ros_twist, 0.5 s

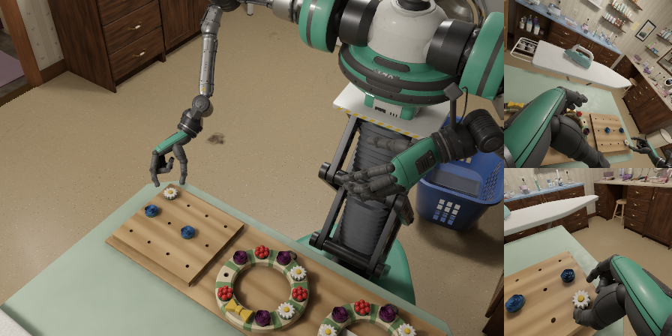R 454 -416 69, 52 44 -73, 64 -77 0, 32, tips 15 14 125, 15 79 126, 6 44 74, -10 41 66, -21 39 60. L 432 76 374, -2 -90 -44, -99 -3 12, 96, tips 15 12 123, 21 -106 124, 4 -106 125, -13 -107 122, -28 -104 102. Camera 1141 282 1021, -61 -39 -69, -54 84 1

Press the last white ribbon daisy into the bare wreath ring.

right_twist: {linear: {x: 0.019, y: 0.015, z: -0.051}, angular: {x: 0.00, y: 0.00, z: 0.00}}
right_gripper: {position: 0.020}
right_thumb: {thumb_x: 0.000, thumb_y: 0.016, thumb_z: 0.000}
right_index: {index_x: 0.000, index_y: -0.020, index_z: 0.000}
right_middle: {middle_x: 0.000, middle_y: 0.000, middle_z: 0.000}
right_ring: {ring_x: 0.000, ring_y: 0.000, ring_z: 0.000}
right_little: {little_x: 0.000, little_y: 0.000, little_z: 0.000}
left_twist: {linear: {x: 0.000, y: 0.000, z: 0.000}, angular: {x: 0.00, y: 0.00, z: 0.00}}
left_gripper: {position: 0.096}
left_thumb: {thumb_x: 0.000, thumb_y: 0.000, thumb_z: 0.000}
left_index: {index_x: 0.000, index_y: 0.000, index_z: 0.000}
left_middle: {middle_x: 0.000, middle_y: 0.000, middle_z: 0.000}
left_ring: {ring_x: 0.000, ring_y: 0.000, ring_z: 0.000}
left_little: {little_x: 0.000, little_y: 0.000, little_z: 0.000}
